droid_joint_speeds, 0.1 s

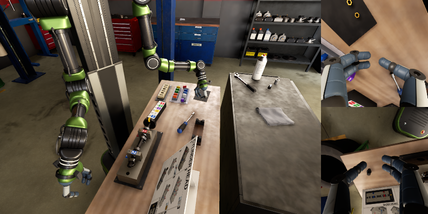R joints 24 -3 99 -27 -66 -135, 441 -431 942, 0 1 -100, -43 90 1, 35, tips 0 -27 146, 12 25 147, -12 25 147. L joints 59 0 83 40 -77 96, 339 511 866, -1 -2 -100, 95 -32 0, 16, tips 0 17 129, 12 -16 131, -12 -16 130. Torso joints 804. Base. Camera 907 -402 1599, -59 52 -62, 68 73 -2

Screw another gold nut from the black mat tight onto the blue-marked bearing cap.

[0.00, 0.00, 0.00, 0.00, 0.00, 0.00, 0.72, 0.000, 0.000, 0.000, 0.000, 0.000, 0.000, 0.000, 0.000, 0.000, 0.07, 0.10, -0.26, -0.40, 1.09, 1.40, 0.87, 0.000, 0.000, 0.000, 0.000, 0.000, 0.000, 0.000, 0.000, 0.000, 0.000, 0.000, 0.000, 0.00]
